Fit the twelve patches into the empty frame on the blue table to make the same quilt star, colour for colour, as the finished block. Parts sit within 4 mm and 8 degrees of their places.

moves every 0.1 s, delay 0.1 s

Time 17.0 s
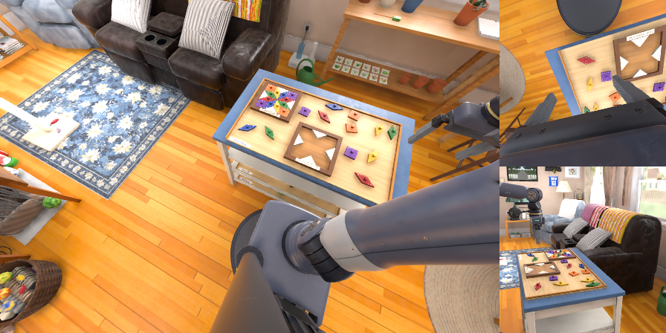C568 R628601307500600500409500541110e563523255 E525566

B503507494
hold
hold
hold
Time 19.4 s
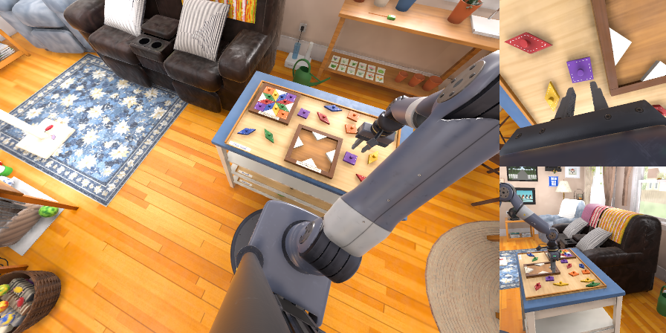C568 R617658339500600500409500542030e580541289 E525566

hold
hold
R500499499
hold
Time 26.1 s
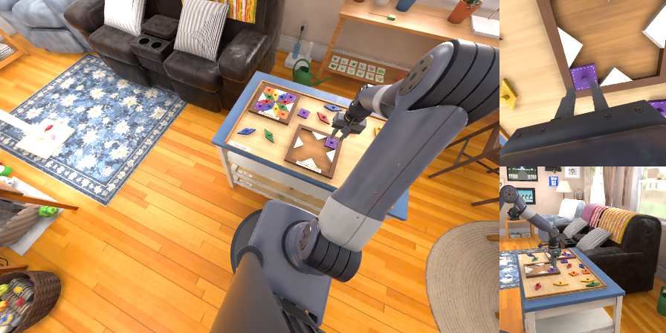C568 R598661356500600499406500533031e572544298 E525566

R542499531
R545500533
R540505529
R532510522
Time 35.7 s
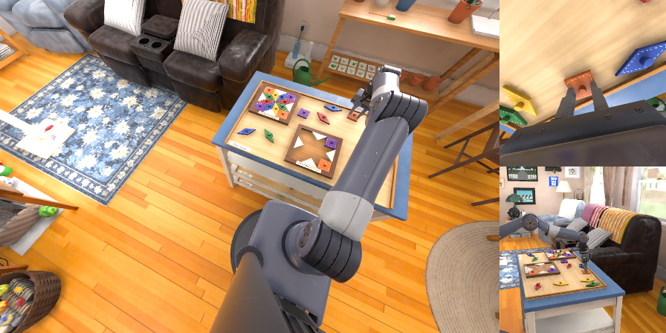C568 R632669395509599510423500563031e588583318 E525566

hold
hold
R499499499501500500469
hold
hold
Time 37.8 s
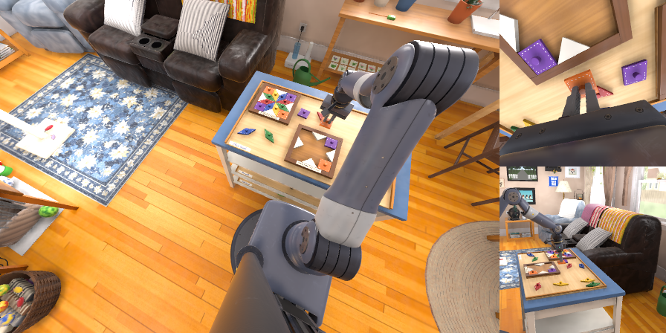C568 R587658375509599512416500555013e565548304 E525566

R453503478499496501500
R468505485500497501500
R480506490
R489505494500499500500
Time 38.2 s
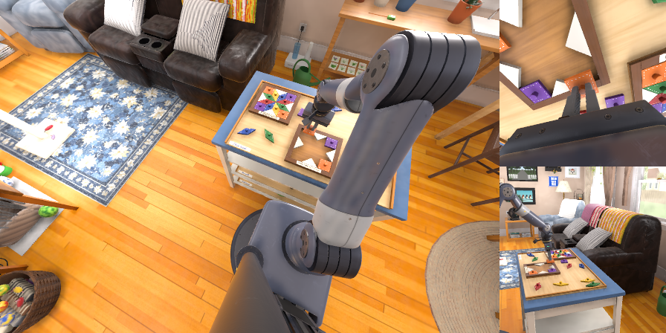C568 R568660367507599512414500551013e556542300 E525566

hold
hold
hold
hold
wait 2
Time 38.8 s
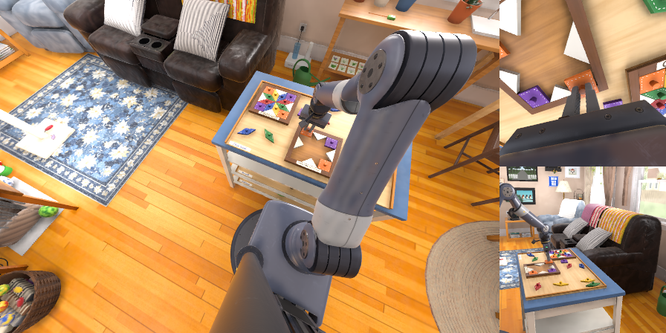C568 R567661366507599512413500550013e555542300 E525566

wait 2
R499504498
R499510497
R499512498500499500500
R500510499
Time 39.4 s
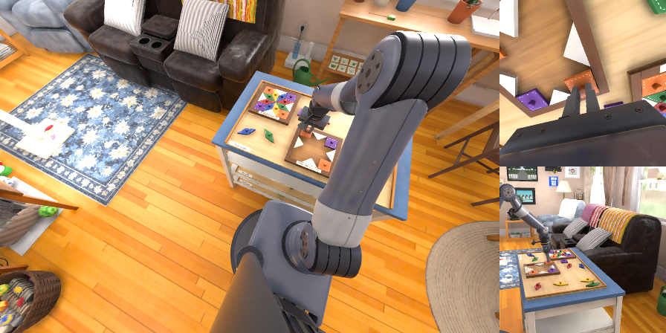C568 R566664366507599512413500550013e555542301 E525566

R500507500
R500505500
hold
R500501500
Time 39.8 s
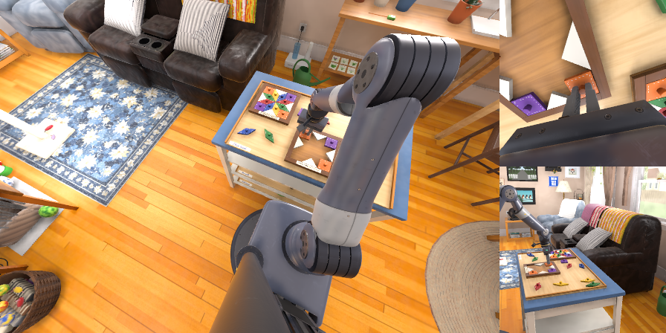C568 R566667366507599512413500549013e555544303 E525566

hold
hold
R500501500500500500518
hold
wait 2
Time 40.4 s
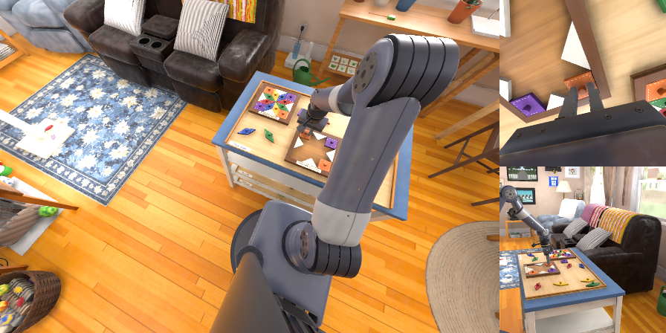C568 R566667366507599512413500549026e555545303 E525566

R500494499
R500487499
R500483502
R501485508499500501500
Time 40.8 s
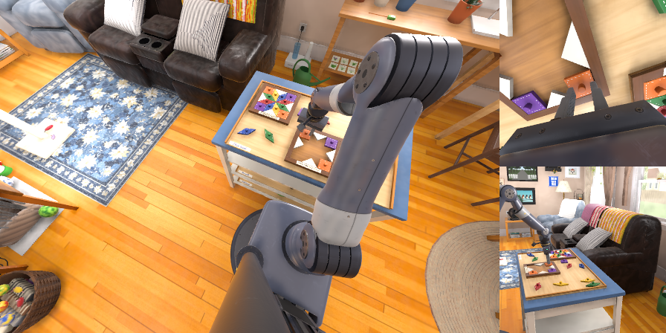C568 R566665366507599512413500549031e555543302 E525566

R502490519498500502500
R504496531497500502500
R505499542496501502500
R506500549496500502500
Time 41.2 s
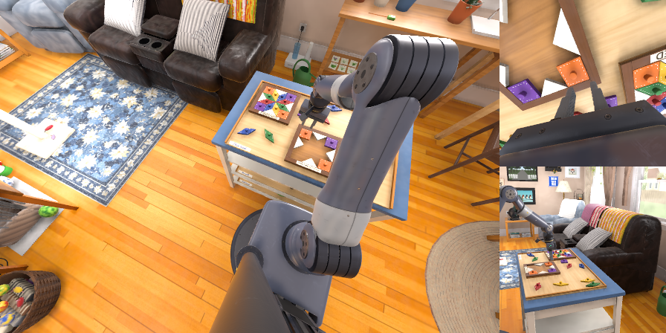C568 R566660374505599509413500549031e555546305 E525566

R505503547496500502500
R504507540496500503500
R503509529497500502500
R503508517498500501500
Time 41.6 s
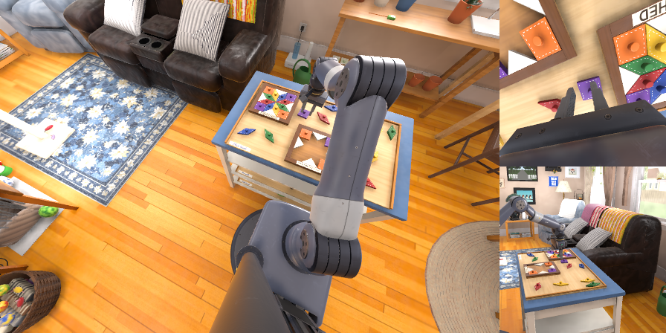C568 R568662394501600502413500549031e557562318 E525566

R501508509
R501512503
R500511500
R500506499
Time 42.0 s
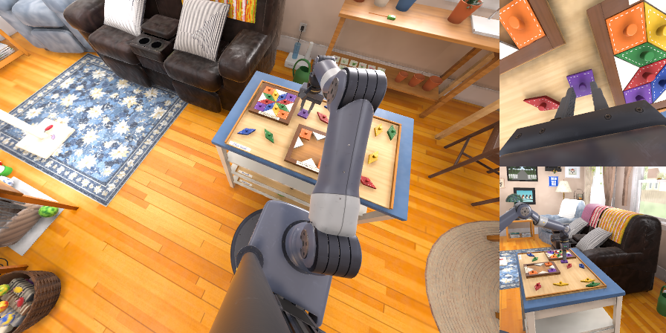C568 R569667399500600500413501549031e558571323 E525566

hold
hold
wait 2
R501499499500500500469
hold
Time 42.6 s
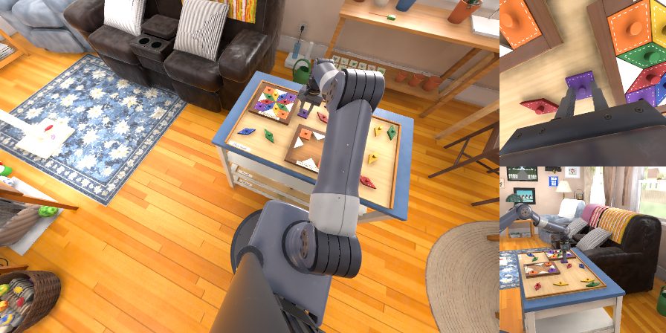C568 R569669399500600500413501549031e558571323 E525566

hold
R500499499
hold
hold
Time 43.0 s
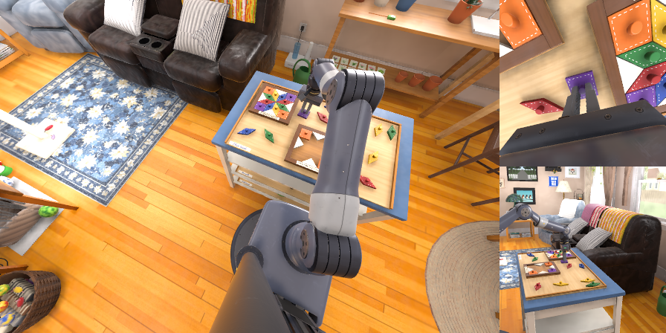C568 R569669399501600500413501549013e558572323 E525566

R500495499
R500489499
R499482495
R498477489
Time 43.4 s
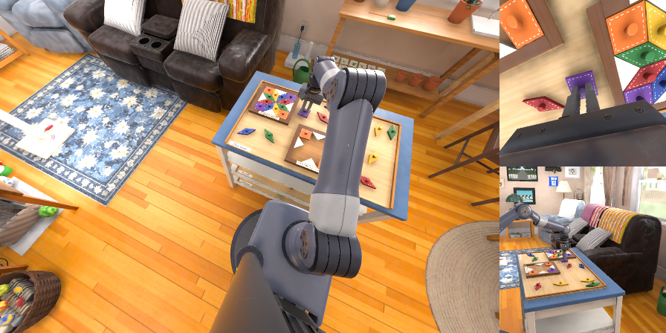C568 R569666399501600500413501549013e558570323 E525566

R495478478500499501500
R491486464500498501500
R488493452500497500500
R485496444500497500500
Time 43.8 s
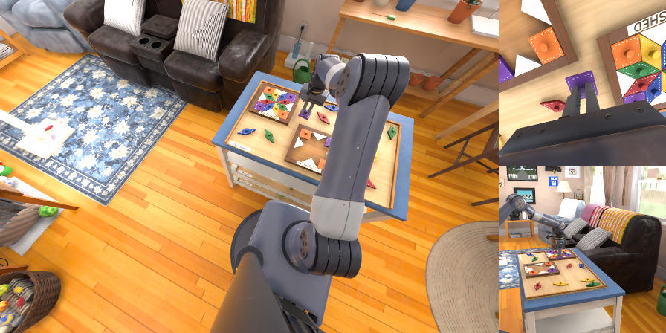C568 R566659387500600500412500548013e557559316 E525566

R484498441500498500500
R484500440499498500500
R485500440499497500500
R485499440
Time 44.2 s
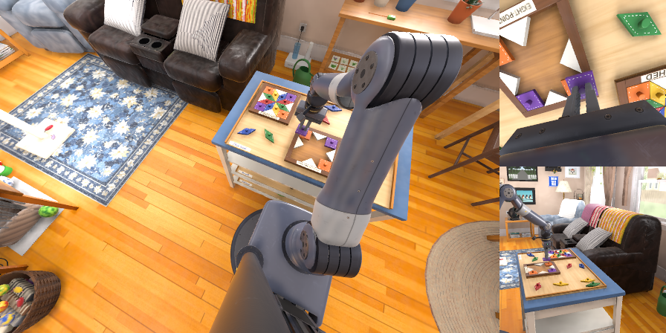C568 R559658363500600500410500544013e553543302 E525566

R486500445499498500500
R488502454499497500500
R492504467
R495505479500499501500
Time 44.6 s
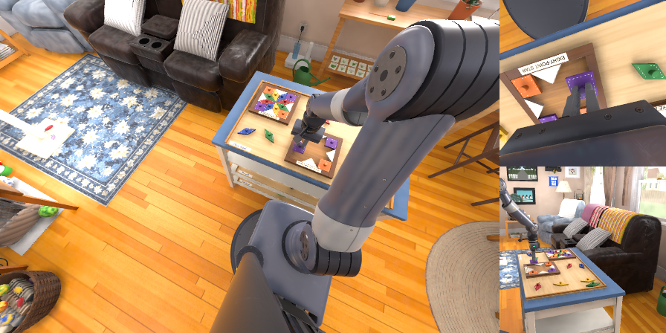C568 R554659341501600500409501541013e550534289 E525566

R497504489500499501500
R499502495
hold
hold
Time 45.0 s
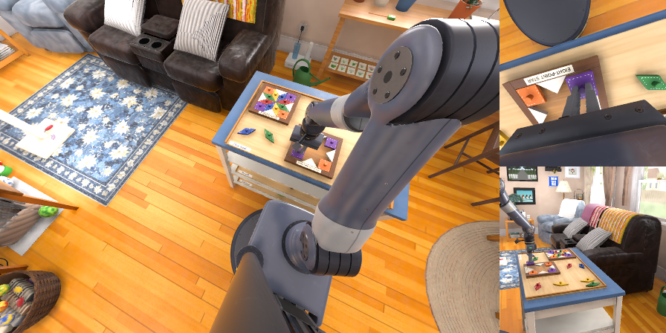C568 R552660337500600500408500540013e550533287 E525566

hold
hold
hold
hold
hold
hold
R501500500
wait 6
R502505500
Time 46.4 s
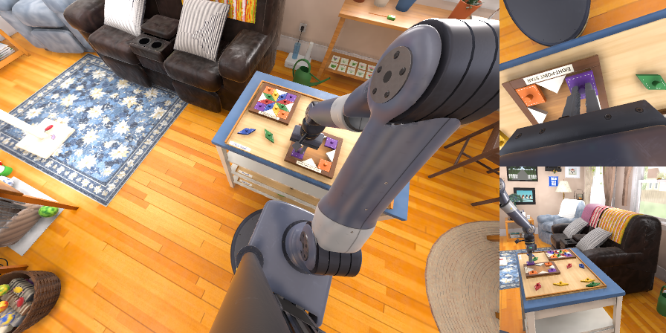C568 R553660337500600500408500540013e550533287 E525566

R504511500
R503513500500501500500
R501511499
R500507499
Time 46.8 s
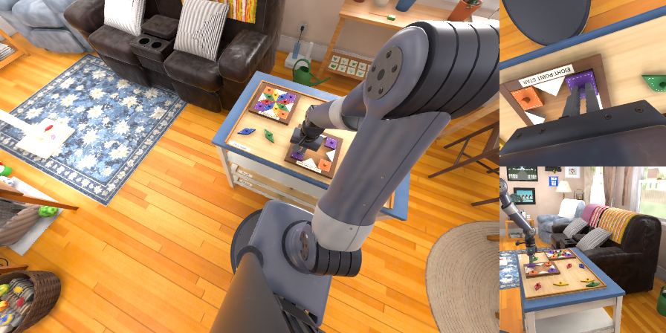C568 R554665338500600500409500541013e550535291 E525566

R499505499
R499503499
hold
hold
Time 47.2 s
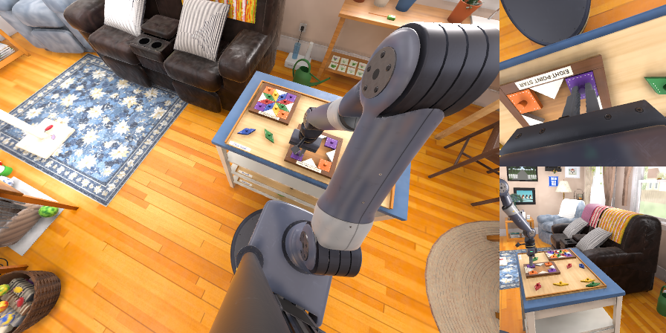C568 R553667338500600500409500541013e550536293 E525566

R500500499500500500518
hold
hold
R501500499
hold
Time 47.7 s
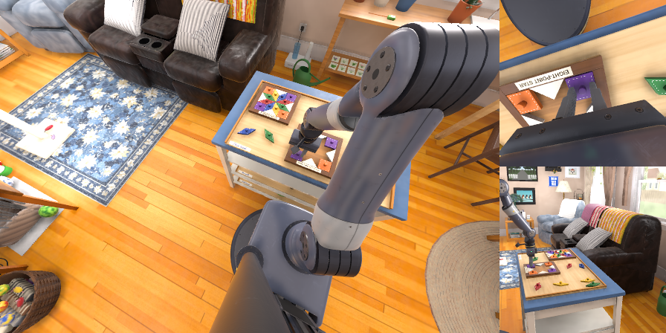C568 R553667338500600500409500541031e550536293 E525566

hold
R500495500
R500487500
R497484501
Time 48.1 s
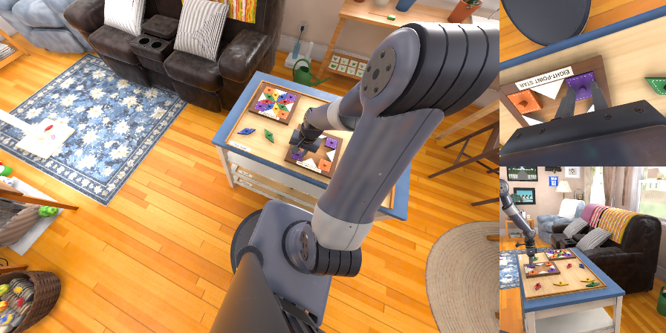C568 R553666338500600500409500541031e550536292 E525566

R491487504
R481492511
R468496519
R457499525
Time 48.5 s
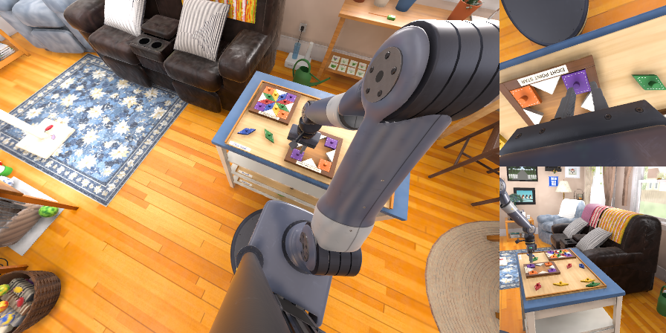C568 R549661340500600500409500541031e548534289 E525566

R449500530
R447500531
R446499531
R446499531
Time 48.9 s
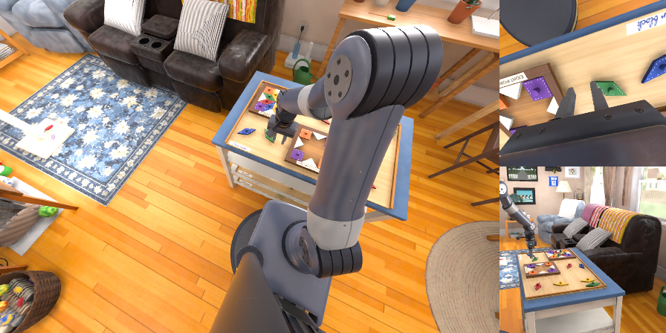C568 R528661352500600500409501541031e538539296 E525566

R447500531
R452503528
R460507523
R471509517501500500500
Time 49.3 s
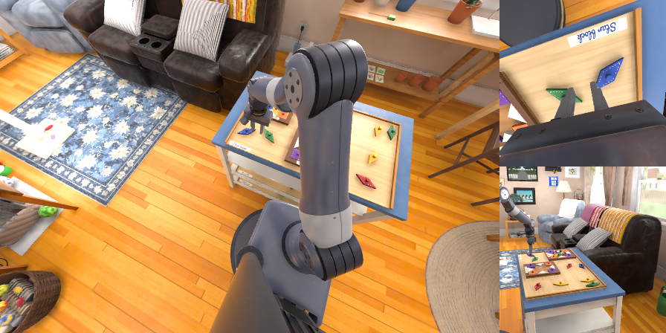C568 R505662365500600499409501541031e526548304 E525566

R482508511
R491509505
R497512501
R500512499
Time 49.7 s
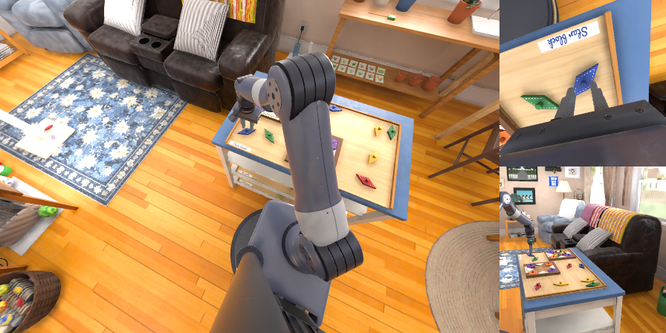C568 R495666370501600500409501541031e521554308 E525566

hold
hold
hold
hold
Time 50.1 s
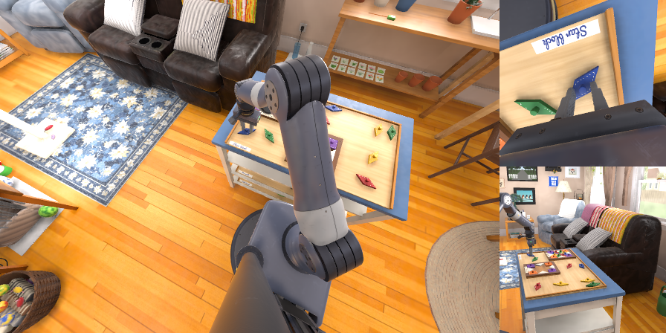C568 R495669370500600500409500541031e520556309 E525566

hold
R500499499500500500469
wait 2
R501500500
hold
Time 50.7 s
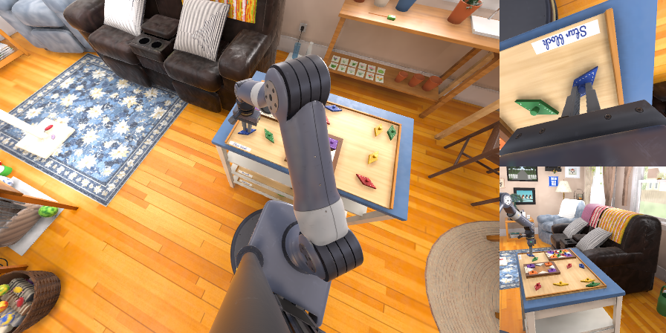C568 R495669370500600500409500541013e520556309 E525566

hold
R501496499
R501490499
R504482498500499500500
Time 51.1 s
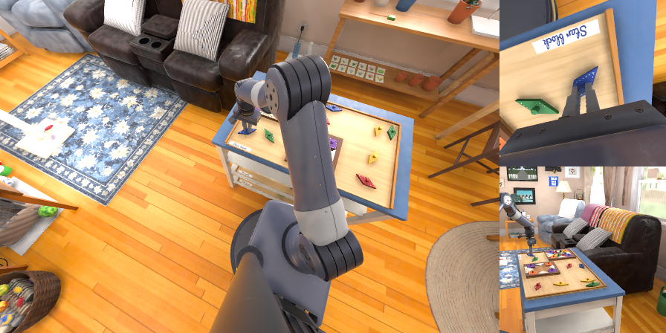C568 R495668370500600500409500541013e520556309 E525566

R509477495500497500500
R520478489500494500500
R533485483500492500500
R544492478500491500500
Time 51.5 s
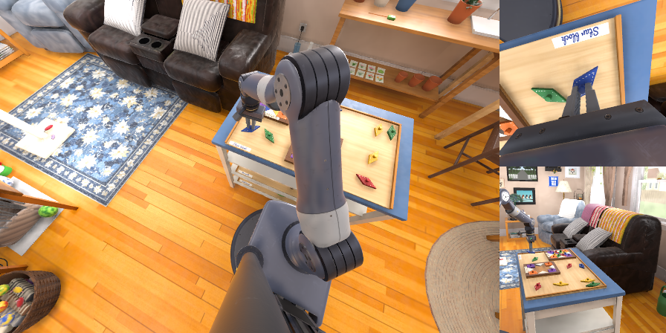C568 R501660368500600500406500535013e524550305 E525566

R551497474500490500500
R554499472499490500500
R554499472499490500500
R554499473500490500500
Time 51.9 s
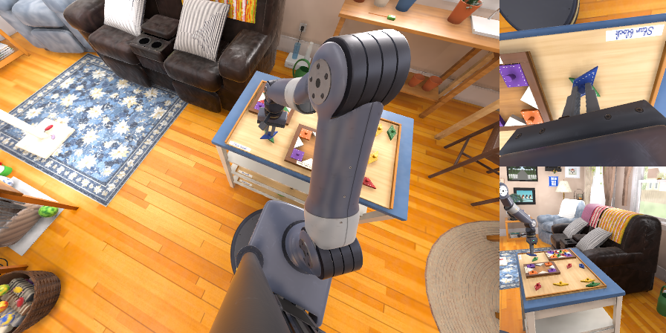C568 R524658357500600500402500521013e535541298 E525566

R554499473500490500500
R554499472500490500500
R554500472500490499500
R549501475500490499500
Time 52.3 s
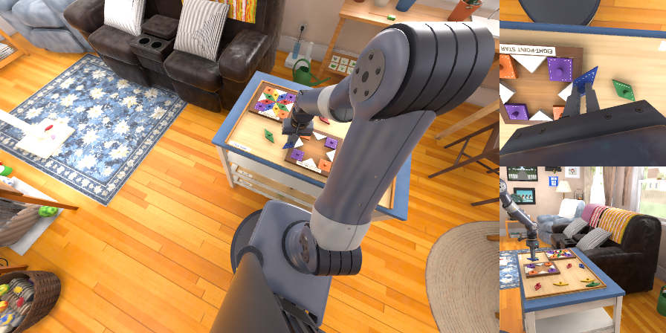C568 R547658346499600500400499506013e546535291 E525566

R541503480499490499500
R529505486499492500500
R518506490500494500500
R510505494
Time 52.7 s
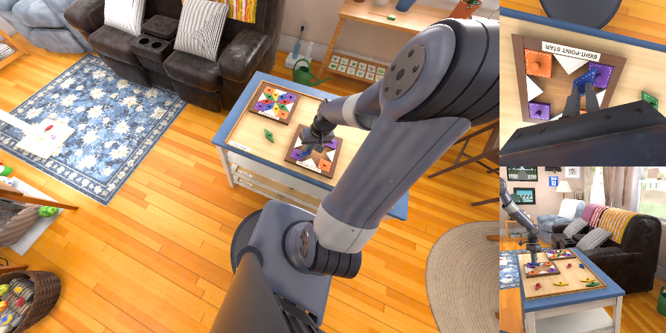C568 R563660338499600500400499492013e554533288 E525566

R504502498500499499500
hold
hold
hold
